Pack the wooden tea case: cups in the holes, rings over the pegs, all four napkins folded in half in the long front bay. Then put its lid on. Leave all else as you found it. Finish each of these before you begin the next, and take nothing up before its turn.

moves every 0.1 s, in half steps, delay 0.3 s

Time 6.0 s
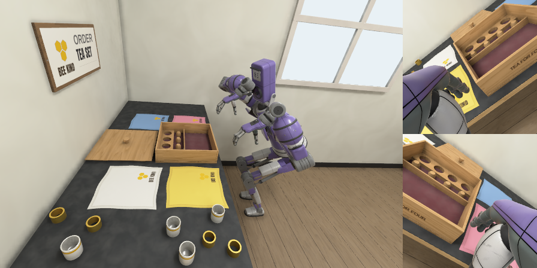C529 R552612542500600500400500494096t515488623i521606624m504606625r487607622e553583612 L568616459500600500600500506096t515512623i521394624m504394625r487393622e636624439

hold
R500496500 L500496500
R502488500e504488500 L502488500e498492500
R502478500e506476502 L502478500e500482500
R502468500e508466503 L502468500e502468500
R500460500e510460503 L502460500e502460500
R500452500500500502500e512456503 L500452500500500502500e500454500
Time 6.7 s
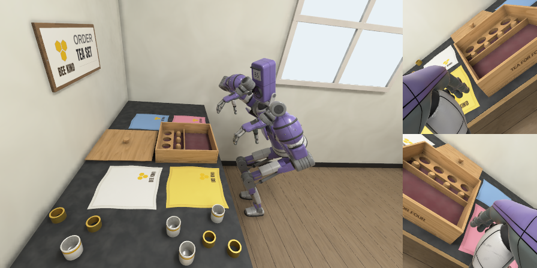C529 R552610542500600500400500494096t515488623i521606624m504606625r487607622e553582612 L568614459500600500600500506096t515512623i521394624m504394625r487393622e635624439

R500450500e512456501 L500450500e500452500
R500454500e510458503 L500456500e502454500
R500460500e508460503 L500460500e504458500
R500462500e508460503 L500460500e504456500
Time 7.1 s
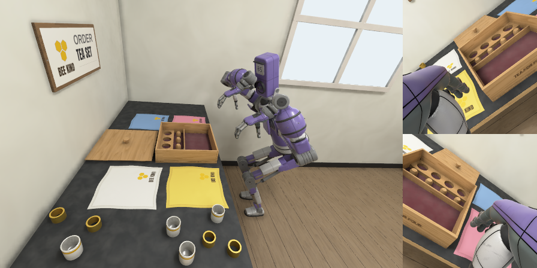C529 R552599542499600500400499494096t515488623i521606624m504606625r487607622e556571613 L569603459499600500600501506096t515512623i521394624m504394625r487393622e636612439

R500460500e508460503 L500460500e502456500
R500460500e508460503 L500462500e502458500
R500460500e508460503 L500460500e502458500
R500462500e506462504 L500462500e502458500
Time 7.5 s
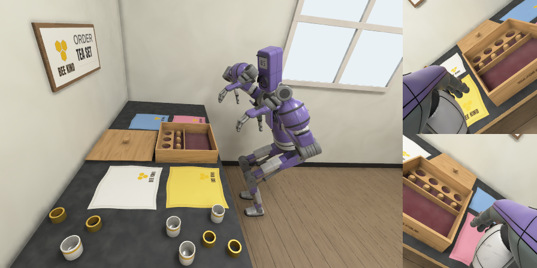C529 R552591541499600500400499494096t515488623i521606624m504606625r487607622e558564613 L569596459499600500600501506096t515512623i521394624m504394625r487393622e636605439

R500460500e506462504 L498460500e502456500
R498456500e508458503 L498456500e502454500
R498462500e506462504 L500462500e502460500
R500458500e508460501 L500458500e502456500
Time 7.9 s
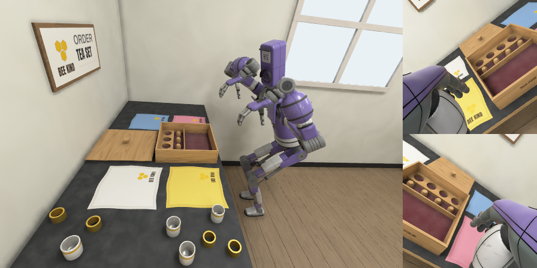C529 R552583541499600500400499494096t515488623i521606624m504606625r487607622e560555614 L569587459499600500600501506096t515512623i521394624m504394625r487393622e637596439

R500464500e506464502 L500464500e502462500
R500464500e506464502 L500464500e502462500
R500464500e506464502 L500464500e502462500
R500462500e506462502 L500462500e502460500
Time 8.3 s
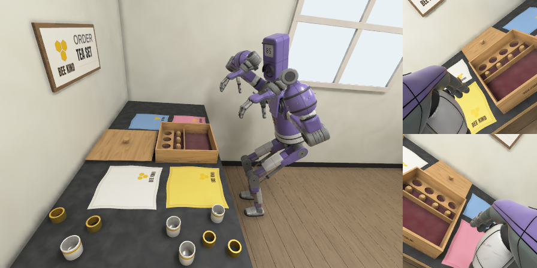C529 R552573542499600500400499494096t515488623i521606624m504606625r487607622e561546614 L568577459499600500600501506096t515512623i521394624m504394625r487393622e637586439

R500462500e506460502 L500460500e502458500
R500458500e508456503 L500456500e502454500
R500462500e506460504 L500462500e504458500
R498468500e504464504 L500470500e504464500
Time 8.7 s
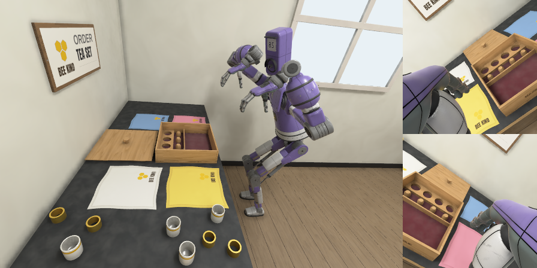C529 R552565541499600500400499494096t515488623i521606624m504606625r487607622e563538614 L568569459499600500600501506096t515512623i521394624m504394625r487393622e638578439

R498480500500500498500e502474504 L498482500500500498500e502476500
Re502486502 L498492500
hold
hold
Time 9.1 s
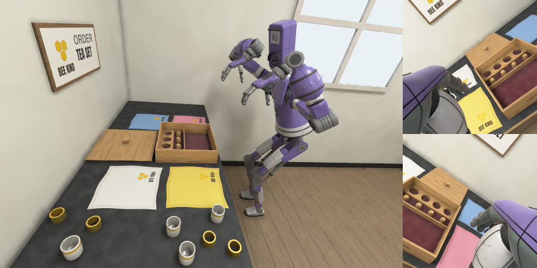C529 R552557542500600500400500494096t515488623i521606624m504606625r487607622e564528615 L568561459500600500600500506096t515512623i521394624m504394625r487393622e639568439

L500498500
R500498500
hold
hold
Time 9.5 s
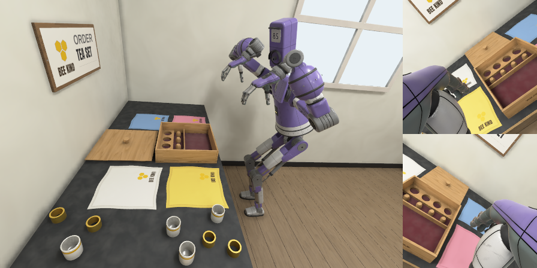C529 R552557542500600500400500494096t515488623i521606624m504606625r487607622e564527615 L568561459500600500600500506096t515512623i521394624m504394625r487393622e639567439

Li501500500r500511501
Li502500500m501500500r500542494
Lm502500500r502564467
Li502500500r503551448
Lr502524455
Lr501503476
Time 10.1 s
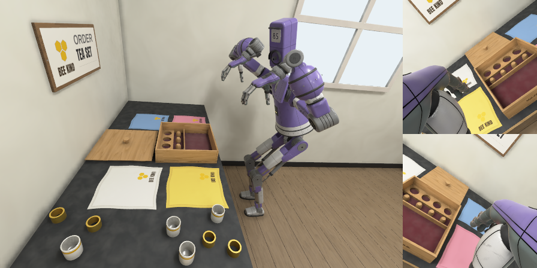C529 R552557542500600500400500494096t515488623i521606624m504606625r487607622e564527615 L568561459500600500600500506096t515512623i522395624m504394625r487409622e639567439

Lr500500492
Li500502501
L508504496500504500500t500494501i500508501m500506500r500500498
L517512489500508500500t500489501i500507501m500512500
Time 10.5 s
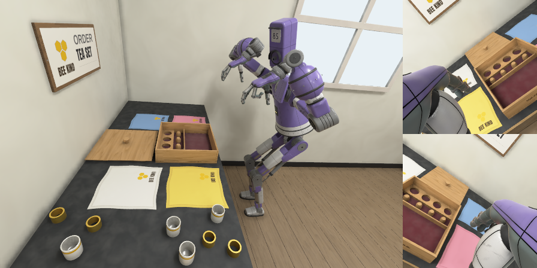C529 R552557542500600500400500494096t515488623i521606624m504606625r487607622e564527615 L568561459500600500600500506096t515512623i524395624m506394625r490460569e639567439

L529522480500514500500t500492501i500505500m500512500
L542530473500520500500t500494500i500504500m500505500
L552538467500526500500t500499500i500502500e513570513
L558542462500530498500t500491501i500503501m500503500r500500499e531558514
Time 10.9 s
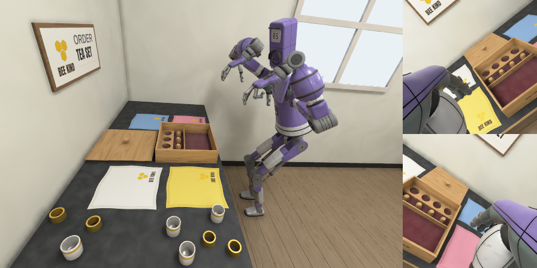C529 R552557542500600500400500494096t515488623i521606624m504606625r487607622e564527615 L570563458500600500600500503090t515506624i524402626m506400625r490460566e639571439

L562546460500530498500t500498500i500502500m500501500r500499500e543548515
L562546460500530498500t500494500m500502500e549538515
L562544460498530498500t500489500i500505500m500505500r500499498e555526515
L562544460500532498500t500502500i500500499m501500500r500501500e563520516
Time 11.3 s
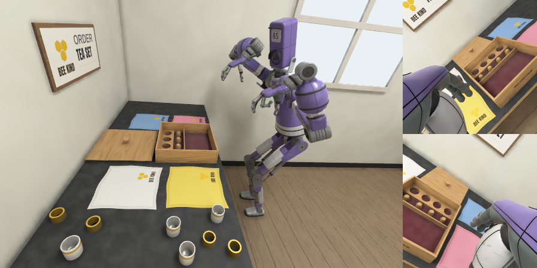C529 R552557542500600500400500494096t515488623i521606624m504606625r487607622e564527615 L582572450499600501598501481077t515498625i524405626m506407625r490460565e644588443

L562544460500532500500t500506500i500499500r500501501e563510516
L562544460500530500500m500497500e561502516
L562546460500530498500i500499500e561494516
L562544460498530498500e557486514
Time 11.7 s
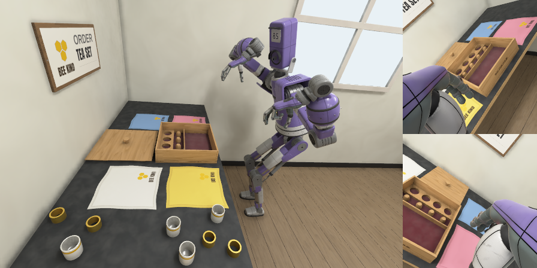C529 R552557542500600500400500494096t515488623i521606624m504606625r487607622e564527615 L594581442500600500592500462067t515491625i524409626m506410625r490459564e654592446

L562544460498532500500e555480515
L562544460500532500500e549476513
L560546460500530498500e545470511
L556542464498528498500e539464508
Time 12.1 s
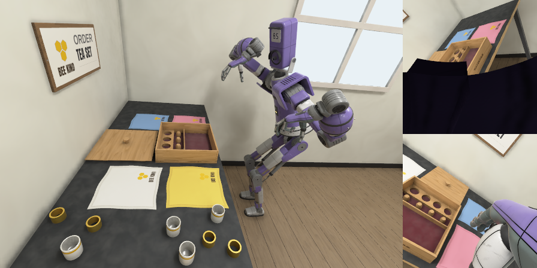C529 R552557542500600500400500494096t515488623i521606624m504606625r487607622e564527615 L608591433500600500581500441078t515500625i524407625m506407625r490460566e667591450

L548536469498524500500e528466504
L540530473500520500500e518474503
L531522480500516500500e510478499
L523516485498512500500e508482500
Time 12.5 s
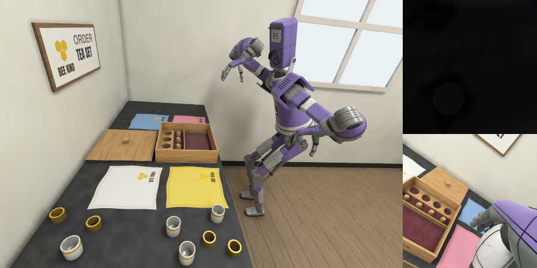C529 R552557542500600500400500494096t515488623i521606624m504606625r487607622e564527615 L623601424500600500564500423078t515500625i524407625m506407625r490460566e678583453

L513510491498506498500e504490500
L504504498500502498500e500498500
L500500500e500498500
hold
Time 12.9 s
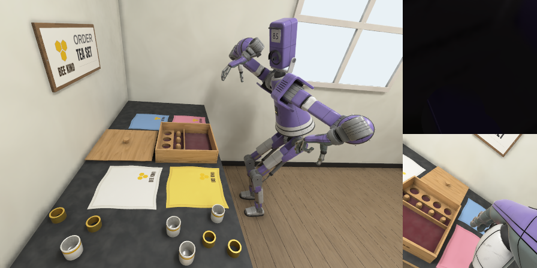C529 R552557542500600500400500494096t515488623i521606624m504606625r487607622e564527615 L629606420499600500556501417078t515500625i524407625m506407625r490460566e680580453

hold
hold
R502504500498500496500
R508512498493498488500
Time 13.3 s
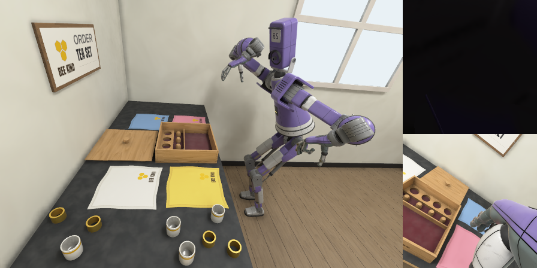C529 R552557542500600500400500494096t515488623i521606624m504606625r487607622e564527615 L630606420500600500555500416078t515500625i524407625m506407625r490460566e680580453

R514518495487498481500
R520522493482498473500e489526519
R526524492480500467500e488532525
R534526492475500459500e486540529
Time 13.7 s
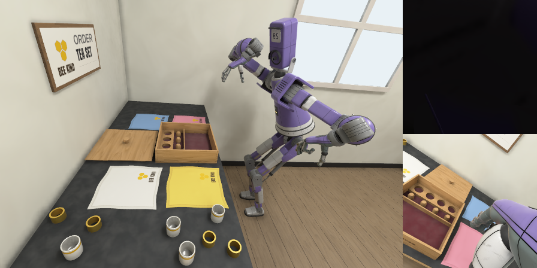C529 R553559541506600497400506493096t515488623i521606624m504606625r487607622e564529616 L630606420500600500555500416078t515500625i524407625m506407625r490460566e680580453

R542522491471500452500e486548535
R548516493466504444500e486558539
R554506495462506434500e489566545
R552492497459508428500e493572547
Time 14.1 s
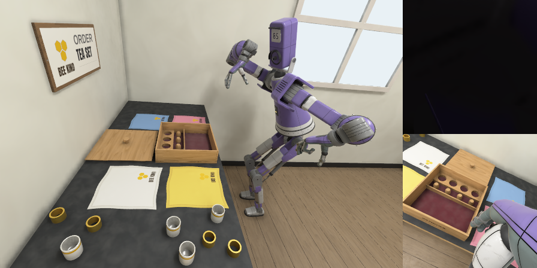C529 R561564539533592480406531490096t515488623i521606624m504606625r487607622e561536621 L630606420500600500555500416078t515500625i524407625m506407625r490460566e680580453

R550478503459514420500e499576554
R543460509458518412500e505582554
R531444518458520404500e514588559
R512432529460522400500e522588559
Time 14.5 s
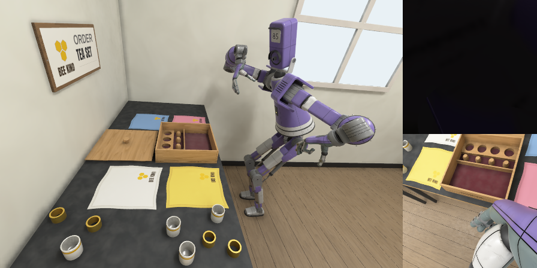C529 R574563537570556455431570480096t515488623i521606624m504606625r487607622e558550630 L629606420500600500555500416078t515500625i524407625m506407625r490460566e680580453

R489424541461524394500e534588566
R461422555463526384500e544590565
R434430566467526382500e554582565
R409446580470526376500e564578566
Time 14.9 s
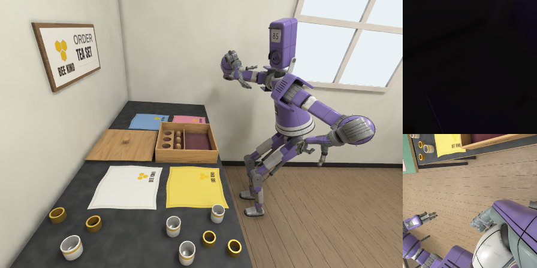C529 R579547541575483436488592462096t515488623i521606624m504606625r487607622e561568643 L629606420500600500555500416078t515500625i524407625m506407625r490460566e680580453

R391468589472524375500e572568564
R376498598474524371500e580558563
R372530604476522371500e586546561
R376564606478520371500e590532557
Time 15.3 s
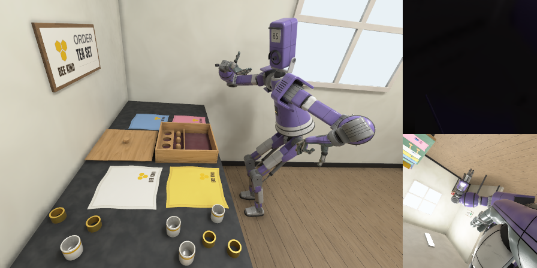C529 R561531556514423437551560439096t515488623i521606624m504606625r487607622e572585658 L629606420500600500555500416078t515500625i524407625m506407625r490460566e680580453

R384598605478518367500e592518554
R404624600478516369500e589506551
R433634590478516377500e581492545
R455610585479518387500
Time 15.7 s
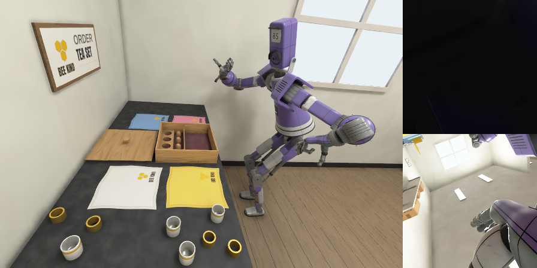C529 R527544582425452455560477424096t515488623i521606624m504606625r487607622e596595675 L629606420500600500555500416078t515500625i524407625m506407625r490460566e680580453

R473560578478520399500
R492516565479518417500e529474520
R509508556483516423500e523468519
R523518545494512432500e521468517
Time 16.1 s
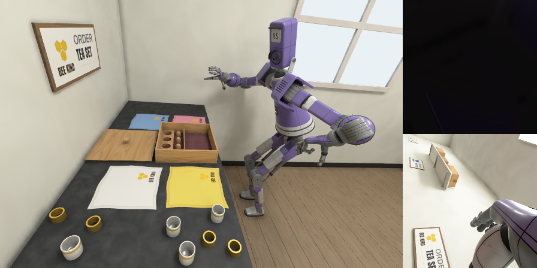C529 R515568599407514467516435426096t515488623i521606624m504606625r487607622e608592682 L630606420500600500555500416078t515500625i524407625m506407625r490460566e680580453

R533534544506510437500e521466515
R541544544514506441500e521462515
R553544539518502443500e517460513
R560536532519498449500e519462513
